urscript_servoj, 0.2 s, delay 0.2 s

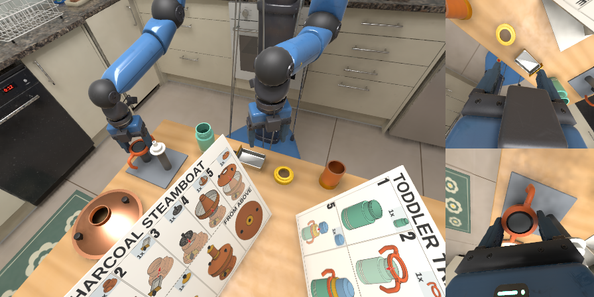R joints 1 29 53 0 -82 -34, 598 -221 83, 0 0 -100, -54 84 0, 69. L joints -6 3 103 0 -106 42, 452 179 159, 0 0 -100, 59 -81 0, 78. Torso joints 803. Base. Camera 834 300 630, -50 -37 -79, -48 87 -10
servoj([0.0110, 0.5034, 0.9285, -0.0009, -1.4271, -0.5849]) # right
rq_move(68) # right
servoj([-0.0996, 0.0582, 1.8020, -0.0009, -1.8585, 0.7310]) # left
rq_move(43) # left
set_torso([0.803])
set_base([0.000, 0.000, 0.0000])

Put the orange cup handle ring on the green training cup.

servoj([0.0111, 0.4987, 0.9577, -0.0005, -1.4521, -0.5851]) # right
rq_move(96) # right
set_base([0.000, 0.000, -0.0002])
